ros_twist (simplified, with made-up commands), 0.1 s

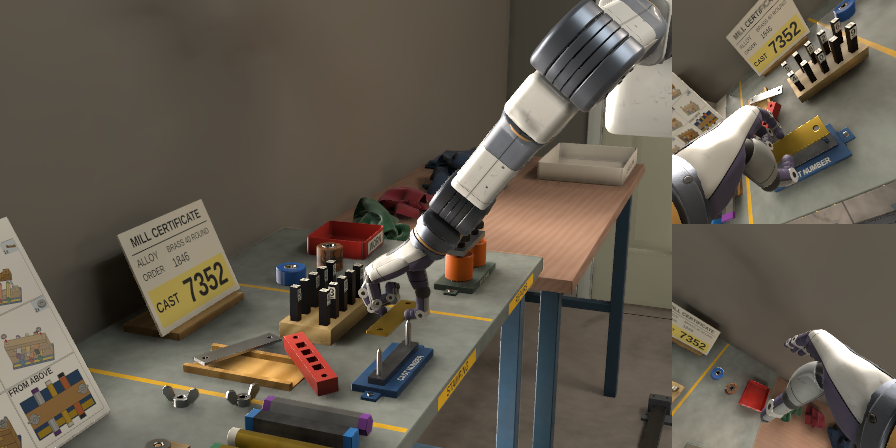R 625 8 1422, 0 0 -100, 100 0 0, 96, tips 15 -12 123, 21 106 124, 4 106 125, -13 107 122, -28 104 102. L 367 404 932, 0 -1 -100, -100 -2 0, 16, tips 17 -25 107, 18 -67 108, 6 -45 63, -10 -43 57, -22 -42 52. Camera -110 1696 1460, 39 -88 -27, -91 -40 0

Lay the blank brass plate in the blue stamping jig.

right_twist: {linear: {x: 0.000, y: 0.000, z: 0.000}, angular: {x: 0.00, y: 0.00, z: 0.00}}
right_gripper: {position: 0.096}
right_thumb: {thumb_x: 0.000, thumb_y: 0.000, thumb_z: 0.000}
right_index: {index_x: 0.000, index_y: 0.000, index_z: 0.000}
right_middle: {middle_x: 0.000, middle_y: 0.000, middle_z: 0.000}
right_ring: {ring_x: 0.000, ring_y: 0.000, ring_z: 0.000}
right_little: {little_x: 0.000, little_y: 0.000, little_z: 0.000}
left_twist: {linear: {x: 0.005, y: -0.004, z: -0.015}, angular: {x: 0.00, y: 0.00, z: 0.00}}
left_gripper: {position: 0.001}
left_thumb: {thumb_x: 0.000, thumb_y: 0.000, thumb_z: 0.000}
left_index: {index_x: 0.000, index_y: 0.000, index_z: 0.000}
left_middle: {middle_x: 0.000, middle_y: 0.000, middle_z: 0.000}
left_ring: {ring_x: 0.000, ring_y: 0.000, ring_z: 0.000}
left_little: {little_x: 0.000, little_y: 0.000, little_z: 0.000}
